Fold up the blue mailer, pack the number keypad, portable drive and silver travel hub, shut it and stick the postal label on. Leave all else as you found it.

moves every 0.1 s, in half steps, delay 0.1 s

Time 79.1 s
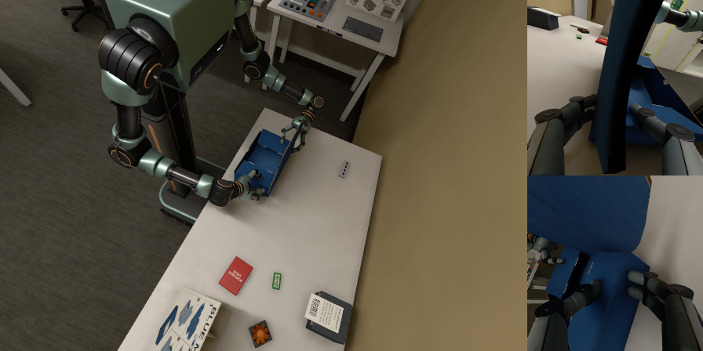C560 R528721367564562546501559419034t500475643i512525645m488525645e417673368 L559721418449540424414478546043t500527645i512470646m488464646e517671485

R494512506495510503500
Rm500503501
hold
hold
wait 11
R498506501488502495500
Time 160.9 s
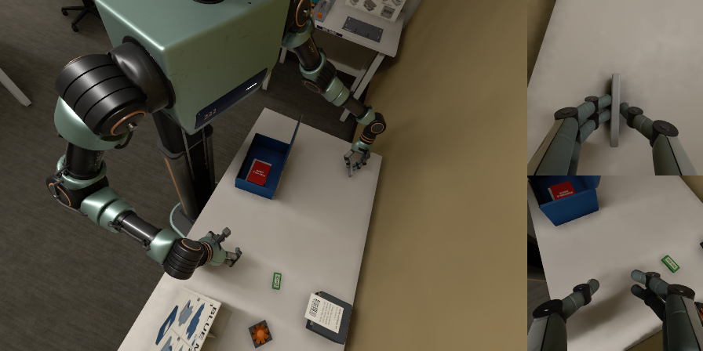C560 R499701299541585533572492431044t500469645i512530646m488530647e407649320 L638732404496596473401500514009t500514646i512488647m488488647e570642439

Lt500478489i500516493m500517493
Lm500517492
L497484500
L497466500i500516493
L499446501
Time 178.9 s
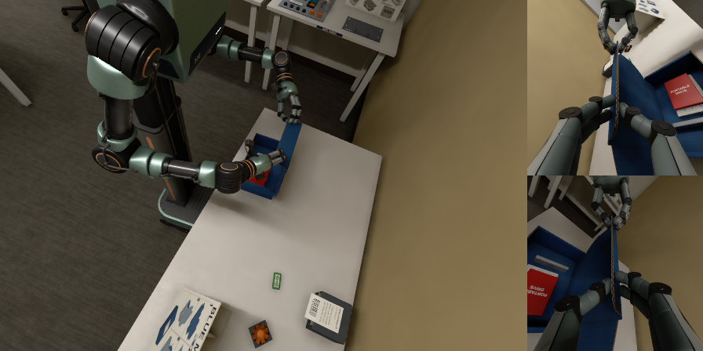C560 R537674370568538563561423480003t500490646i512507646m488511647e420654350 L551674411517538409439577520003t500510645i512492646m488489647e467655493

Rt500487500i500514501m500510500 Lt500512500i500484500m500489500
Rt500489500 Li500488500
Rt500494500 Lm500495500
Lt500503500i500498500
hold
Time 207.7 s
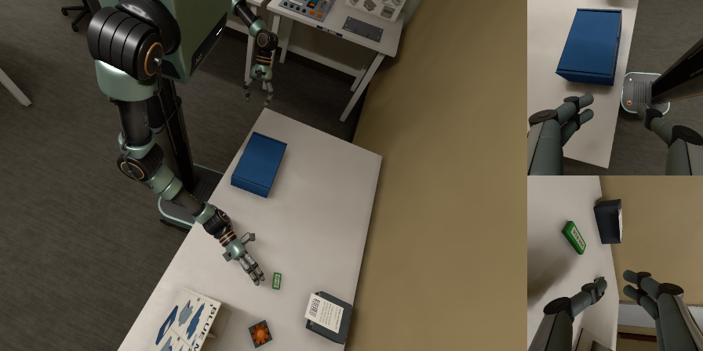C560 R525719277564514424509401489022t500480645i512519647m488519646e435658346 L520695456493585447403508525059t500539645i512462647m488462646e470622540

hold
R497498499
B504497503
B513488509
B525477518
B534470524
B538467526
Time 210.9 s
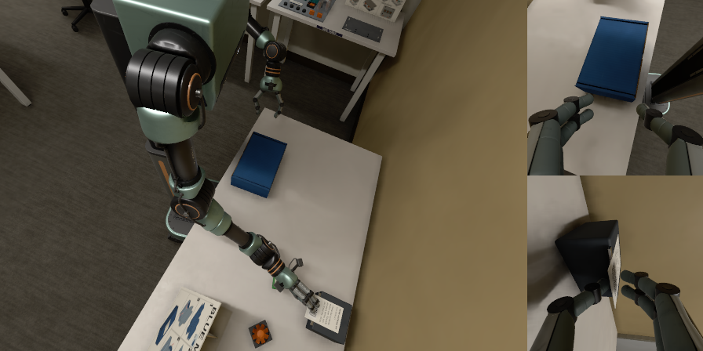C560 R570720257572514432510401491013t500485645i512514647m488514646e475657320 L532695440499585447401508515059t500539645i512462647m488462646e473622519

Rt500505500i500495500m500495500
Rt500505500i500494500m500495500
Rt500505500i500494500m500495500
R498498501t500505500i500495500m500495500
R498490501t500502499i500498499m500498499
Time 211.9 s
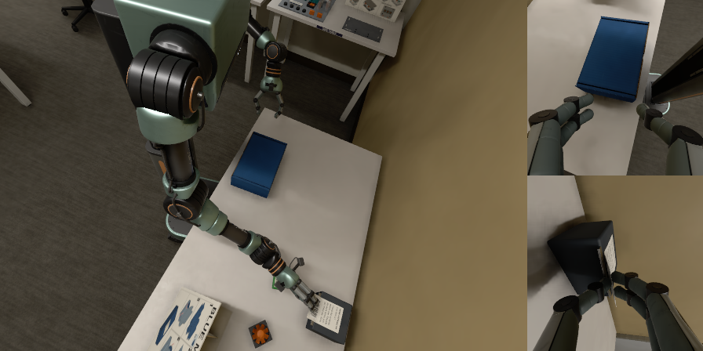C560 R570716257572515432511401490000t500485648i512501644m488503644e468658320 L532695439499585447401508515059t500539645i512462647m488462646e474622519

R492450507t500514494i500497499m500497499
Rt500511496i500494498m500495498
Rm500494498
hold
Ri500493497
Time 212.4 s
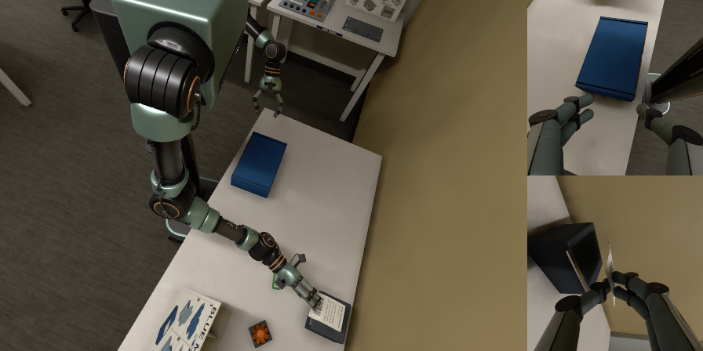C560 R568706258572514432510401491000t500490646i512503645m488504644e462657319 L531695440499585447401508515059t500539645i512462647m488462646e473622519

hold
R496496501
L496498499
hold
hold
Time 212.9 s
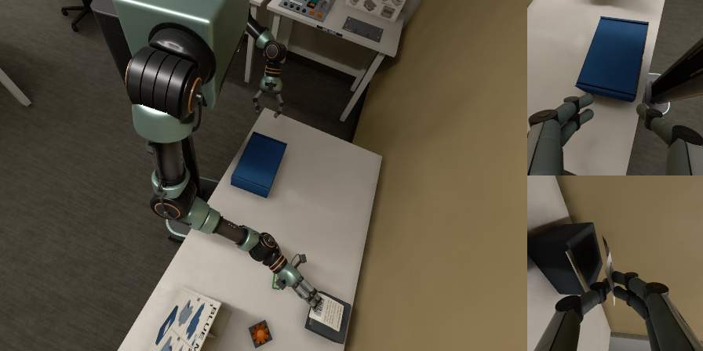C560 R569706258572514432510401491000t500490646i512502645m488503645e462657319 L532695440499585447401508515059t500539645i512462647m488462646e473622518

hold
R483480519499510503500
R466462541499522504500 L498498501
R457456553503526509500
R455458554507526514500
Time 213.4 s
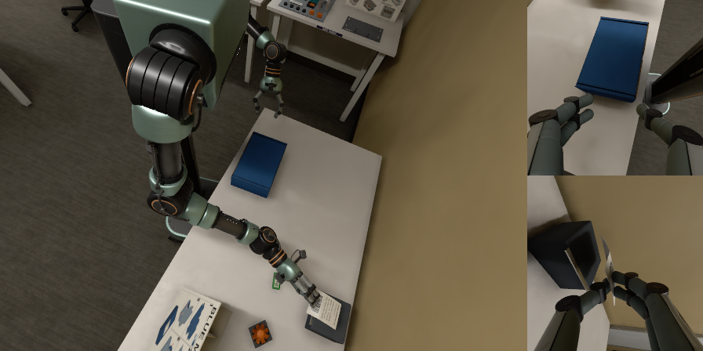C560 R565703262566515427511401490000t500490646i512502645m488503645e458658323 L532695439499585447401508515059t500539645i512462647m488462646e473622519

R457472553512522523500t500510496i500493496m500493497
R455486554519516530500
R453492554526510533500
R456494551531502534500
R471498533520498523500
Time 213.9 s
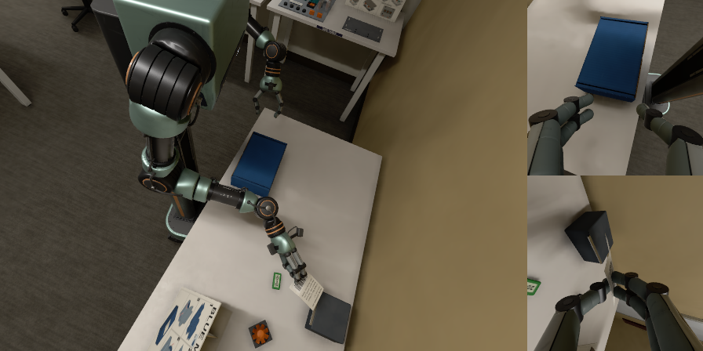C560 R552697278545543422532410470000t500490647i512502644m488503644e448657340 L532695440499585447401508515059t500539645i512462647m488462646e473622519

hold
hold
R501500497
hold
hold
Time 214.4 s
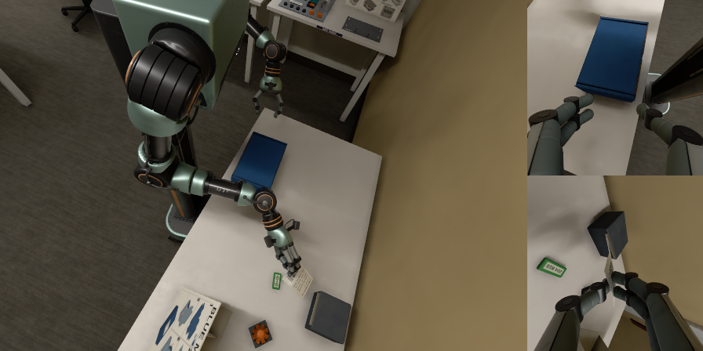C560 R549697281543550425539415465000t500490647i512502644m488503644e447657341 L532695440499585447401508515059t500539645i512462647m488462646e473622519

B499502501
B494507504
B488514508
Rt500509496i500493496m500493496 B481522513
B475530517
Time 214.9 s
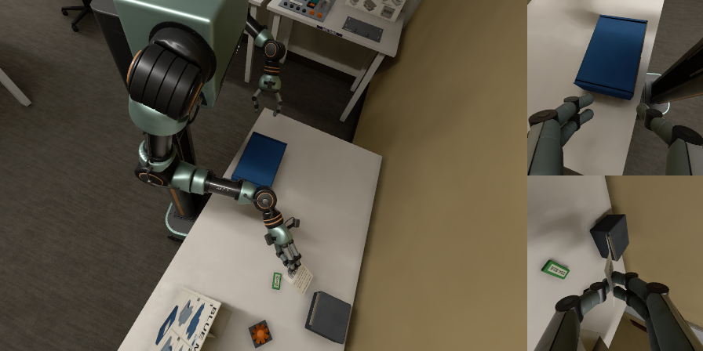C560 R549698286544551426539415465000t500490647i512502644m488503644e445657347 L529695444499585447401508513059t500539645i512462647m488462646e467622525

B470536521
B465541524
B462545527
B458549529
B457550530
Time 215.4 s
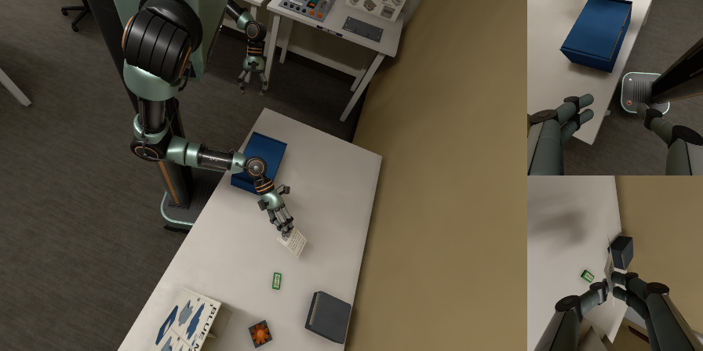C560 R544697319550550430542415469000t500490647i512502644m488502644e435657371 L510695475504585447400508505059t500539645i512462647m488462646e441622551

B455551531
B455551531
B456550531
B458548530
B460546528
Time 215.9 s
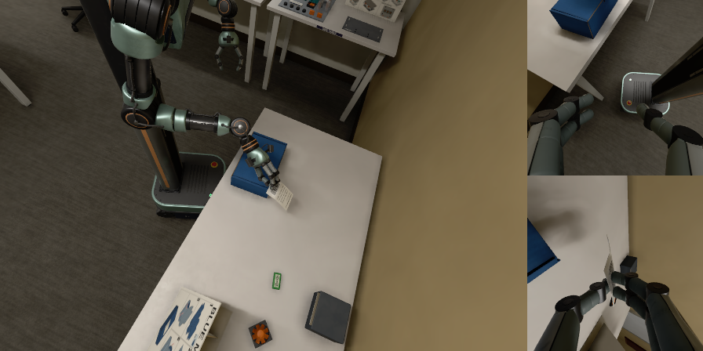C560 R534697361558550436545415475000t500490647i512502644m488502644e420657399 L482695512511584448401508493059t500539645i512462647m488462646e404622578

B464542525
B469537521
B475530518
B480523514
B487515510
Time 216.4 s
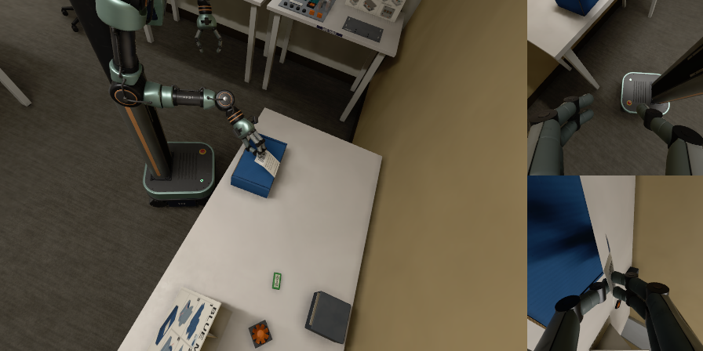C560 R523696390563550441547414478000t500490647i512502644m488502644e408657416 L458695536515584449402508485059t500539645i512462647m488462646e378622594

B493509505
hold
hold
hold
hold
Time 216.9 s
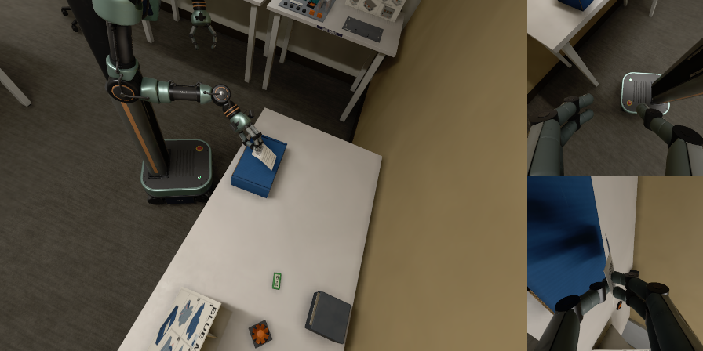C560 R522697394564550442548415479000t500490647i512502644m488502644e406657419 L455695539515585449402508483059t500539645i512462647m488462646e375622596

Ri500492496m500493496
hold
hold
hold
hold
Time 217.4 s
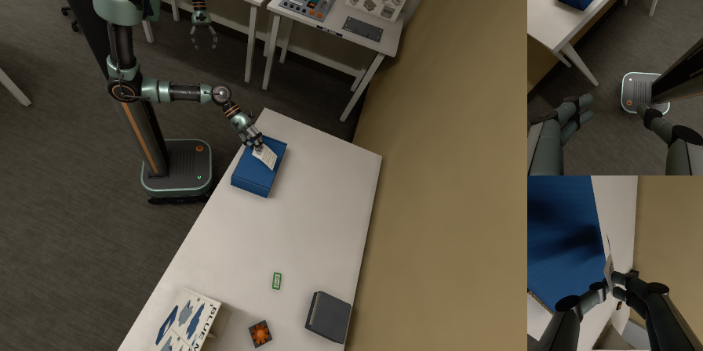C560 R522697394564550442548415479000t500490647i512502644m488502644e406657419 L455695539515585449402508483059t500539645i512462647m488462646e375622596

R500518498500502500500
R500536498500504500500
R498544500502506500500
R494540500
R488534502
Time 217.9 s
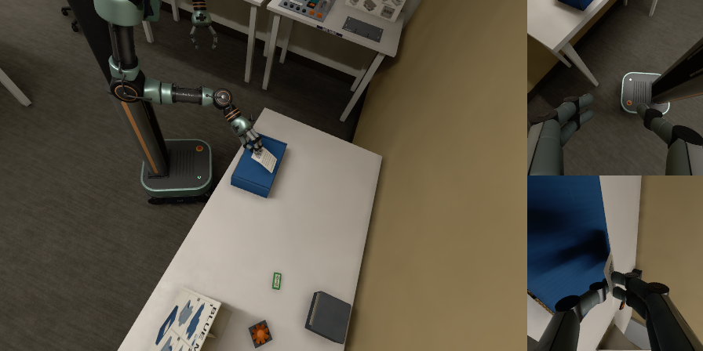C560 R522703394562550440547415477000t500490647i512502644m488502644e408657420 L455695539515585449402508483059t500539645i512462647m488462646e375622596

R484530504500500502500
R486524502504500510500
R492518500508500520500
R498512498512502532500
R502508498515500538500t500507497i500494497m500495498
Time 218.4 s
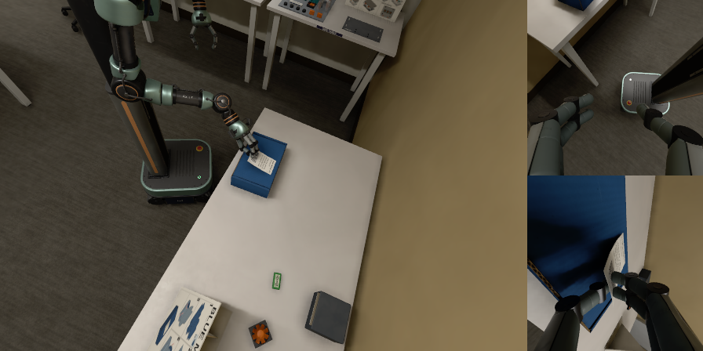C560 R519711395558557441553419474000t500490647i512502644m488502644e409657420 L455695539515585449402508483059t500539645i512462647m488462646e375622596

R504504500510500528500t500502499i500498499m500498499
Rt500499500i500501500m500501500
R498500500502500502500t500498500i500502500m500502500
Rt500497500i500504500m500504500
R498498498t500496500i500505500m500505500
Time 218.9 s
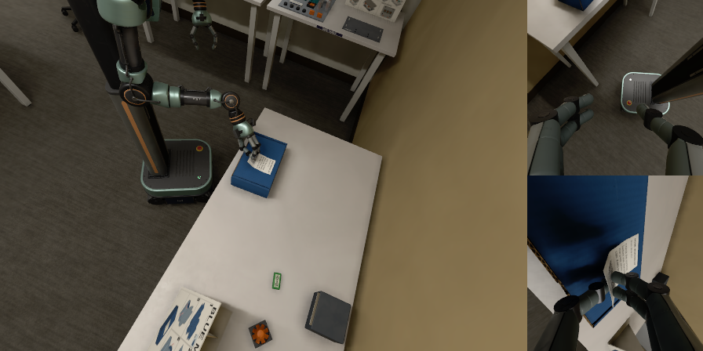C560 R519713395545571446567433469000t500488647i512503644m488503644e414658417 L455695539515585449402508483059t500539645i512462647m488462646e375622596

Rt500494499i500508501m500507501
Ri500508502m500507502
Rt500497498i500507502m500506502
Rt500499499m500505502
Rt500500499
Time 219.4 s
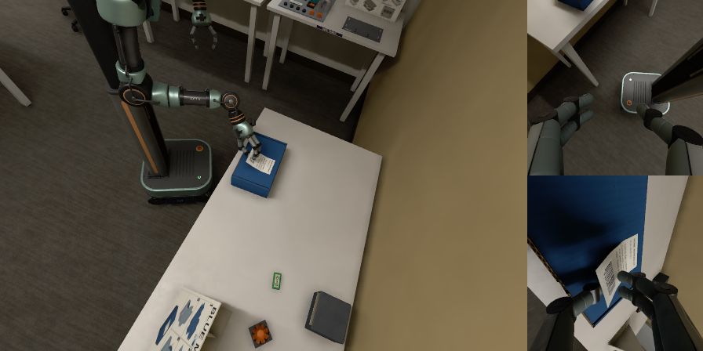C560 R519713395546571446567433469013t500482646i512512645m488512645e414658417 L455695539515585449402508483059t500539645i512462647m488462646e375622596

Rt500501500
Ri500501501
Rt500502500
hold
R500498498502504502500
